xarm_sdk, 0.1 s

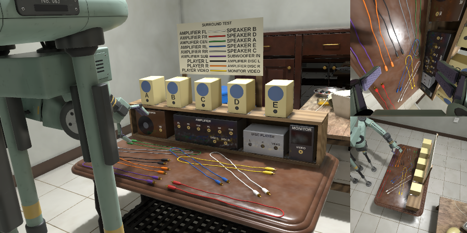R 614 118 175, 57 -33 -75, 76 -14 64, 120. Base. Camera -380 -588 562, 85 45 -28, 45 -89 -8
arm.set_servo_cartesian([614.0, 118.4, 174.7, 139.7, 10.1, 71.3])
arm.set_gripper_position(850)
base.move(0.0, 0.0, 0.0)

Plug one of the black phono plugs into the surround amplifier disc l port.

arm.set_servo_cartesian([595.1, 152.4, 155.7, 146.8, 10.9, 79.7])
base.move(-0.1, -0.1, 0.0)
